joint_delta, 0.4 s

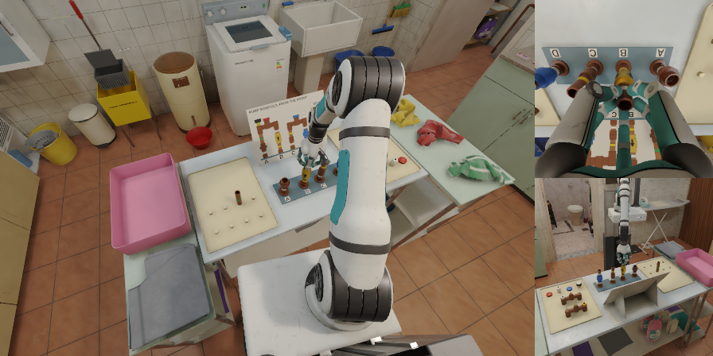R joints 15 44 99 1 37 -62, 592 -136 186, 0 1 -100, 69 73 0, 23, tips 0 -18 147, 20 -6 147, 13 17 147, -11 16 148, -17 -5 146. Torso joints 862. Base. Camera 14 171 978, 56 -12 -82, -20 -98 0

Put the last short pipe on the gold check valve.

R480453524491519527519t500489500i508497499m505507499r495507499l491497500 B500500500
